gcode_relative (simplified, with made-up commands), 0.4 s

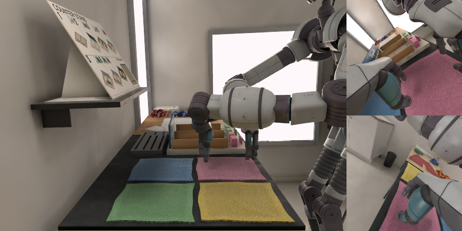R 489 303 64, 0 1 -100, 4 100 1, 50, tips 21 23 153, 30 93 154, 6 94 154. L 672 310 62, 0 -1 -100, 0 100 -1, 50, tips 21 -23 153, 30 -93 155, 5 -94 155. Base. Camera 724 1413 434, 7 -98 -18, -100 -6 -4

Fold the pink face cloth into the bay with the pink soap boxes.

T1 G91 G1 X-0.1 Y7.4 Z-8.6 A0.3 B0.0 C1.7 S50.3
T2 G91 G1 X1.3 Y1.4 Z-3.4 A-0.1 B0.0 C-0.1 S50.5
